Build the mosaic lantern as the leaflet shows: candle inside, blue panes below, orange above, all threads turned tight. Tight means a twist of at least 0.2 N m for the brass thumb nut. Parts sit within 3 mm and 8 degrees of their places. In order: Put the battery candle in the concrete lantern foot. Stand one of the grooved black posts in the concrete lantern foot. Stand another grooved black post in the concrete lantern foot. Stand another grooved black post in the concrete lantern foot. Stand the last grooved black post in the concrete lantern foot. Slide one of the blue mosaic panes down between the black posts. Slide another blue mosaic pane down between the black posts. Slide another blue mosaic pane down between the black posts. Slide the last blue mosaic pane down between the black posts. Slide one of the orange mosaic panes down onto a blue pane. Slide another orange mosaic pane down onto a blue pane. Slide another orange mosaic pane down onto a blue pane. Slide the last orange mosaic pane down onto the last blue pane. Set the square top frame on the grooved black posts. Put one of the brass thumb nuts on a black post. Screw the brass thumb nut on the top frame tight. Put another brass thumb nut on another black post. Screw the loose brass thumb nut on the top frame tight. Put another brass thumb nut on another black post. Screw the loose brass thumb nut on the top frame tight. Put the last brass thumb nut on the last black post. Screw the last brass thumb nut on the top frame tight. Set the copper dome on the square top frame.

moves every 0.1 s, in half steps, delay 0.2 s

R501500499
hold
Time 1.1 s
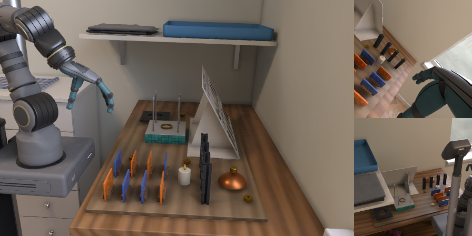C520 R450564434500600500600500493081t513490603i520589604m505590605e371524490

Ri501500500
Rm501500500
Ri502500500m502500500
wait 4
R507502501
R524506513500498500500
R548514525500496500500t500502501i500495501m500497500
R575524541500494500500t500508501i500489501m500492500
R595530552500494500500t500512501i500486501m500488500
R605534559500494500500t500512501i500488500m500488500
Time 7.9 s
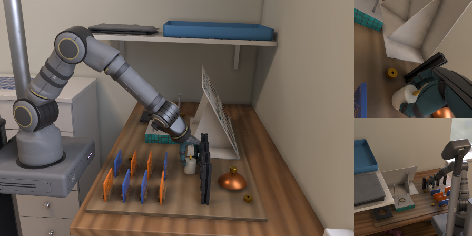C520 R516624485500600500582500557031t513518604i520562605m505562605e433532470

R500382503
R500378503
R500376503500502500500
R499376504500504500500
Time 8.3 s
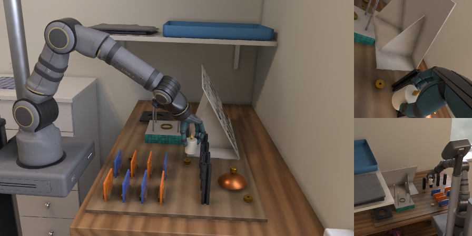C520 R516605485500600500582500557031t512518604i520562605m505562605e426527474

R497378508500504500500
R496382516501506501500
R490402535501514501500
R484426561500524500500
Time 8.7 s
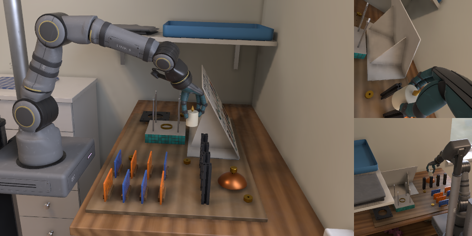C520 R515582487500600500583500555031t512518604i520562605m505562605e418523477

R476464589500532500500
R472496605500538500500
R468514615500542500500
R469518616500544500500
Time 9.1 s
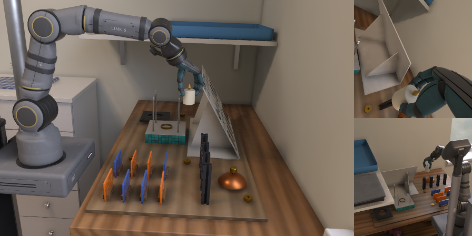C520 R512570499500600500591500541031t512518604i520562605m505562605e412521481

R468518617500544500500
R469518616501544499500
R469518616501544499500
R469516616501546499500
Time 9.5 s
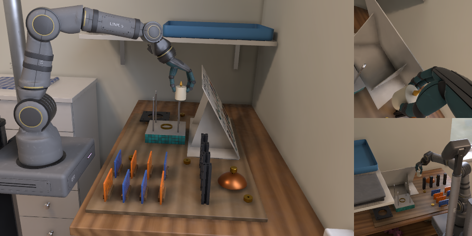C520 R505573521500600499599500515031t512518604i520562605m505562605e407520485

R469516616500546500500
R470518615500544500500t503520494
R472530608501542499500
R475546596501538499500
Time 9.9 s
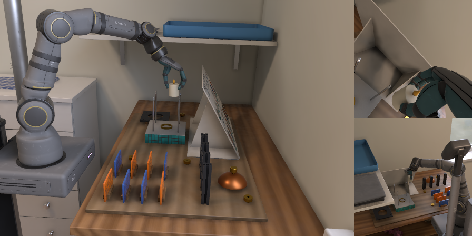C520 R499577543500600499599500486031t512518604i520562605m505562605e413522491

R480574568501526499500
R490596538501516501500
R496592513
R499572504
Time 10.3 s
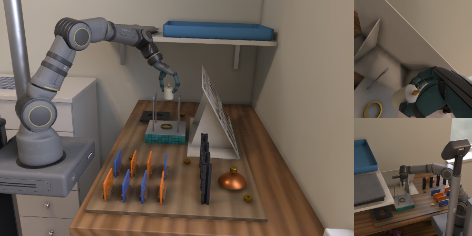C520 R495587560500600499594499465031t514518604i520562605m505562605e422528503

R500540500
hold
hold
hold
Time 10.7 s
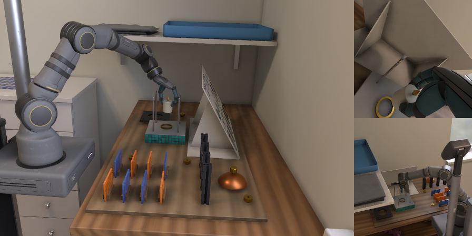C520 R494599561500600500593500464031t514518604i520562605m505562605e425531507

hold
Rt501519495
R501498496
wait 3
R497524497499502499500
R494550497497502497500
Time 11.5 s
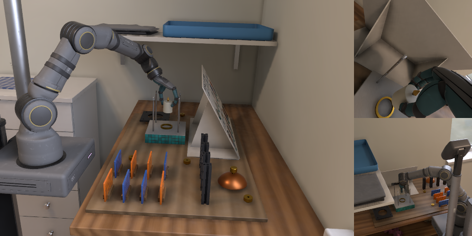C520 R494599561500600500593500464031t513518604i520562605m505562605e425531506

R493568499
R496568499
R500552497
R500534497
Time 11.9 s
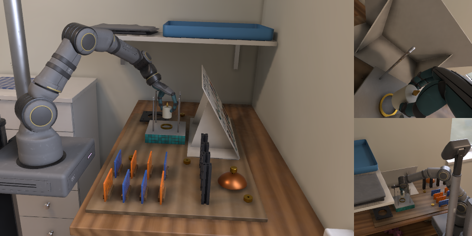C520 R494607561501600499593499463031t513518604i520562605m505562605e426533508

R501520499
R501516499
hold
hold
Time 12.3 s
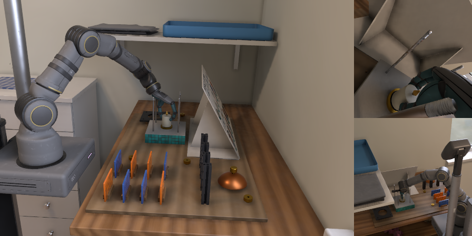C520 R493615561501600499593499463031t513518604i520562605m505562605e427535510

R500498497t500520495m500490497
hold
hold
Rt501510498i499495499m500495499
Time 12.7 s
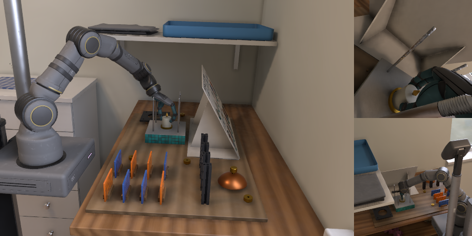C520 R494616561501600499593499463031t513518604i520562605m505562605e427535511

Rt501500500i500501500m499500500
Rt501499500m500501500
Rt501499500i500502500m500502500
Rt500499500i500502500m500502500
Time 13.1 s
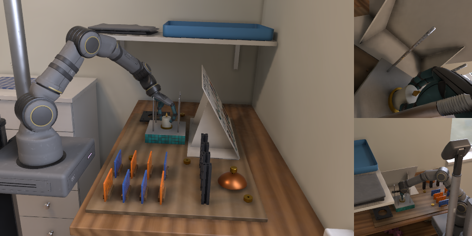C520 R494616561501600499593499463033t512517604i520562605m505562605e427535511

Rt500498500i500503500m500503500
Rt500493500i500507500m500506500
Ri500505500
Ri500503500m500503500
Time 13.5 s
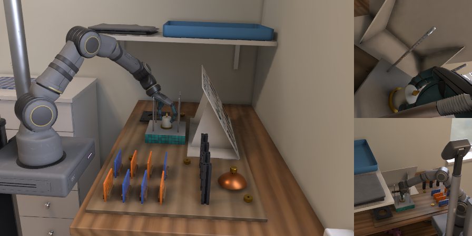C520 R494616561501600499593499463037t513515605i520565605m505565605e427535511

hold
hold
hold
R500476497
R500448497
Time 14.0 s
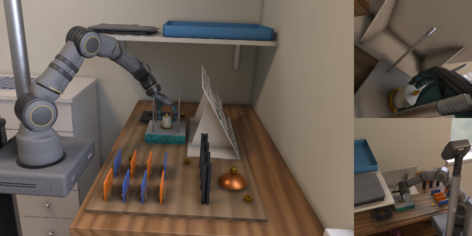C520 R494616561501600499593499463048t513509605i520570605m505569605e427535511

R500416497
R503394497
R503382494500498500500
R504378490
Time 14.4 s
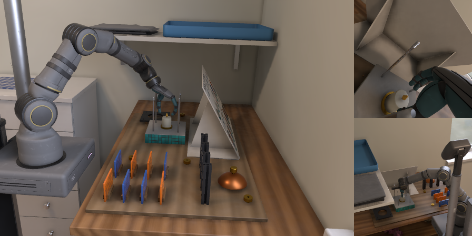C520 R494606561501600499593499463048t513509605i520570605m505569605e426533509

R508378480500498500500
R514388469500496500500t500504500i500497500m500497500
R528434443500492500500t500503500i500499500m500499500
R541488419500488500500t500510499i500496499m500496499
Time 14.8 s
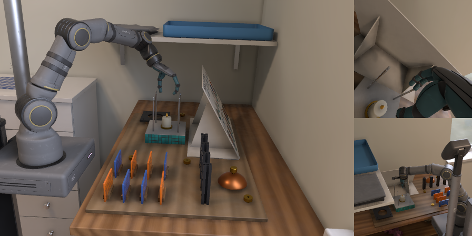C520 R495583559501600499593499464048t513509605i520570605m505569605e422529504

R549532402500486500500t500503500i500497500m500497500
R551552398501486501500t500507500i500496500m500496500
R551558398501486501500t500498500i500499500m500499500
R549560400500486500500
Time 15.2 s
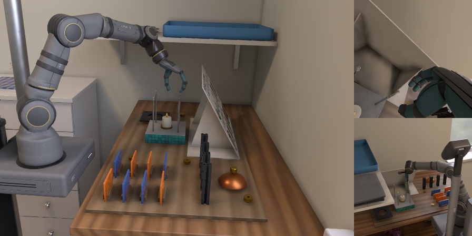C520 R502581544501600499596499471038t513516604i520566605m505565605e419525497

R549556400500486500500
R551552398500486500500
R554540395501486501500
R555528391501486501500
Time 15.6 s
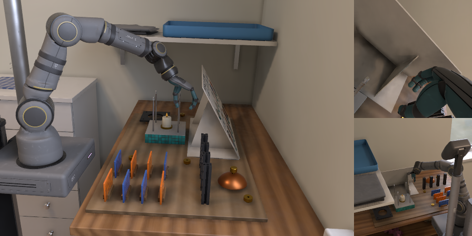C520 R511592526501600499598499480038t513514604i520565605m505565605e419524492

R555514388500484500500
R554508392501484499500
R542512412500488500500
R531518438500492500500
